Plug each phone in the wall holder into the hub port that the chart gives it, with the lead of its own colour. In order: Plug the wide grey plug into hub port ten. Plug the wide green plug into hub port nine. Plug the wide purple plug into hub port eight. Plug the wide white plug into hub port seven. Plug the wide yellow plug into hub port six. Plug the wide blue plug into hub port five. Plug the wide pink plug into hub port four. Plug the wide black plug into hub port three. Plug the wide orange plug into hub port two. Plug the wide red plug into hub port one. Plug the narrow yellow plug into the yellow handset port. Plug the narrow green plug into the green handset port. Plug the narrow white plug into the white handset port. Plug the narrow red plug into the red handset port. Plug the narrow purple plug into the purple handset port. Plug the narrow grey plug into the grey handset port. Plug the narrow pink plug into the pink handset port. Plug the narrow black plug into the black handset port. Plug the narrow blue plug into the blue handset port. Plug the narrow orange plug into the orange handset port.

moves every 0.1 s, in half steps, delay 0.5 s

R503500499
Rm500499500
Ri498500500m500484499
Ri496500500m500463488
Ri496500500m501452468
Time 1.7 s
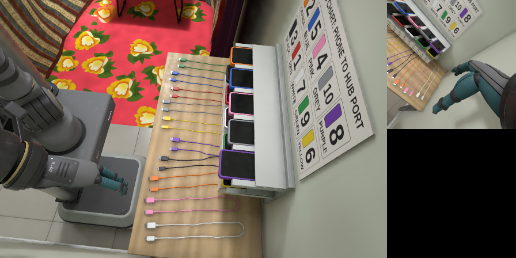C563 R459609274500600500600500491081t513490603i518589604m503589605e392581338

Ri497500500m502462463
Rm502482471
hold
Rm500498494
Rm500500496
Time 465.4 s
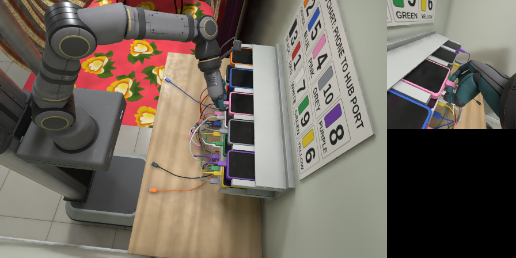C563 R528650345546588490483498402006t512526589i515551592m506537553e439590348

R511458498475452487500
R530470493469440481500
R537478492468436476500
R532484488469434472500
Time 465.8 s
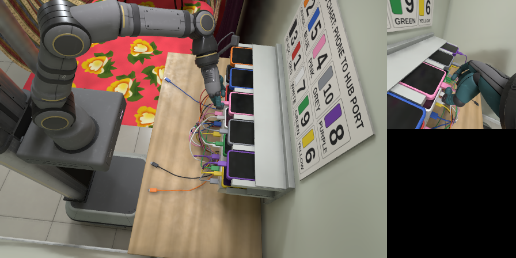C563 R525645346546588489484497401011t513522590i514557591m506536558e436589347

R524490485472434471500
R514496484476434471500m500501501
R503502484481438470500
R495506484486444474500
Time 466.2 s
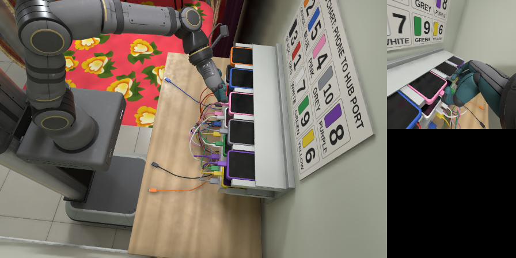C563 R527638345555583491509483402011t514522590i514556591m506536562e428585345

R490508486489450477500
R490508486492456480500
R488508485496460482500
R488510485497462484500
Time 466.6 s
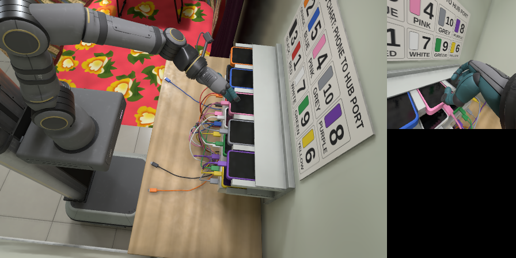C563 R532636343570572501539463416012t514522590i514556591m506536562e420582341

R486510485497462484500
R484510486498462482500
R480510485500458483500
R476512483500452481500
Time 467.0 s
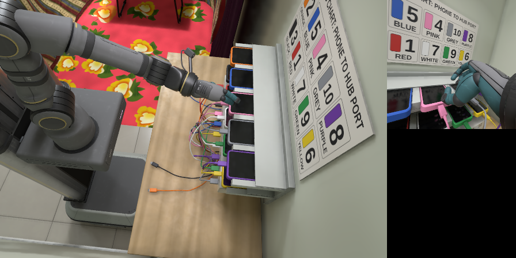C563 R530637341576563517555452432012t514522590i514556591m506537563e414581338

R470516481502446482500
R461522478504438482500
R452526473506432483500
R443530470506426487500
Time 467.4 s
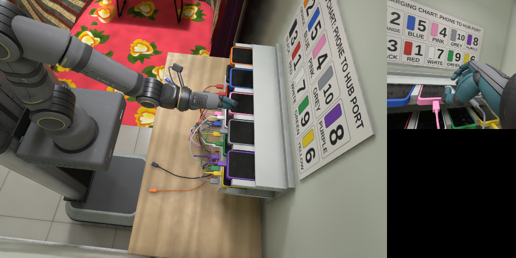C563 R528638339577556532563444446012t514522590i514556591m506537563e413581337

R436534465505422491500
R428538463503420499500
R423540461499420504500
R419542459492422512500
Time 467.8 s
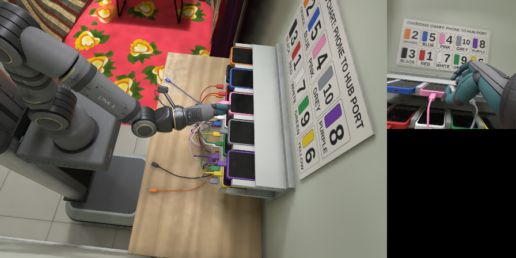C563 R523640337569547554570437466012t514522590i514556591m506537563e417582335

R418544461483424518500e561540470
R420548462473428523500
R421552464464434524500
R426558464454440522500
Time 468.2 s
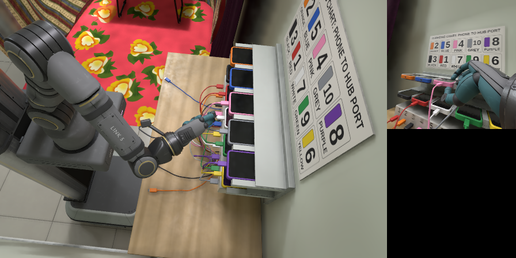C563 R511646333542543580575435496012t514522590i514556591m506537563e431586329

R430568465446444522500
R438582466441448518500
R445596468438454515500
R456616468437458510500
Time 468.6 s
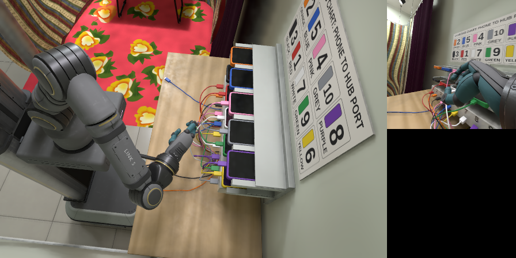C563 R496654327502554584576444534012t514522590i514556591m506537563e441592324

R468628470441464505500
R477636473457474502500
R486632478475484500500
R492612487487494500500
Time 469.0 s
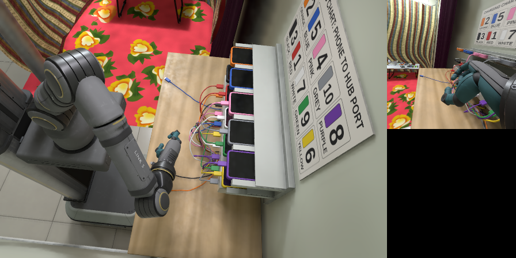C563 R483666321470573561566469569012t514522590i514556591m506537563e445595323

R496588494
R498552499
R498526499
hold
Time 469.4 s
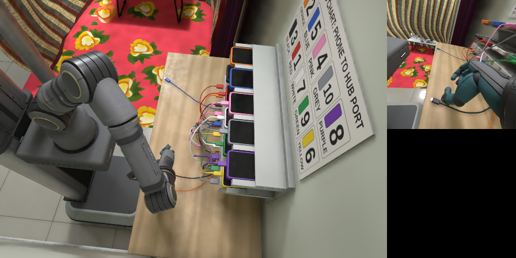C563 R476688315458585531552495585012t514522590i514556591m506537563e450598326

hold
hold
hold
hold
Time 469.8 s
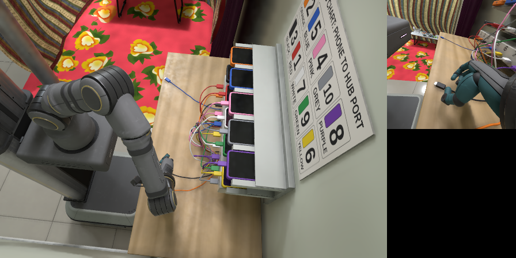C563 R476702314457586527551498586012t514522590i514556591m506537563e457606323

R500498500
hold
R502498501
hold
hold
R500500500
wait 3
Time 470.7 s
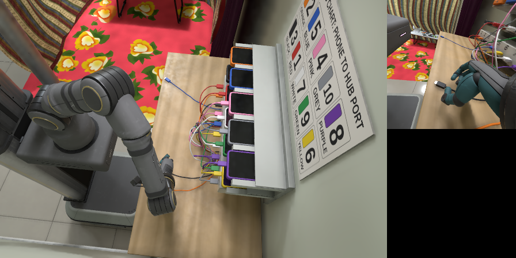C563 R475702314458587527551498586012t514522590i514556591m506537563e457607323

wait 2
R490506511
R483516519500502500500
R482528521
R486534516
R493534508
R497526503
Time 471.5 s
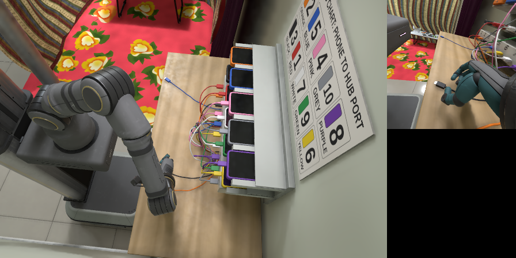C563 R476702314458587527551498586012t514522590i514556591m506537563e457607323

R500516500
hold
R500502500
hold
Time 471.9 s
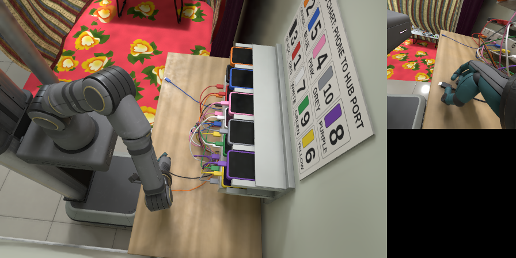C563 R473707318458587527551498586012t514522590i514556591m506537563e458607324

hold
Rt500505500i500495500
R500502500
R500500500
R500494500i501495500
R500490500i500495500
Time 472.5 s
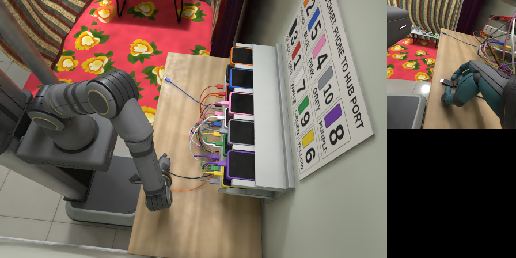C563 R473709318458587527551498586012t515522590i514556591m506537563e459609323

R500484500t500501500i501495500
R500480500t500500499i500499499m500500499
R500476500t501503498i501497497m500500497
R500474500t501506497i501495496
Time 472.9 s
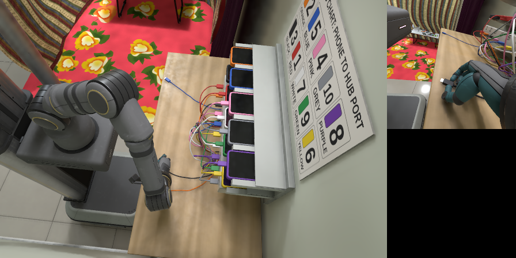C563 R473709318458587527551498586005t515526590i515552591m506537563e459609323

R500474500m500500497
R500480500t500508497i501493497m500500497
hold
Rm500500497
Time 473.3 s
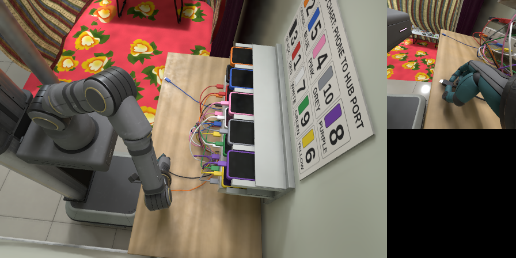C563 R473707318458587527552498586004t515526590i515549592m506537562e458608324

hold
hold
R501476511t501507497m500500498
R502452526
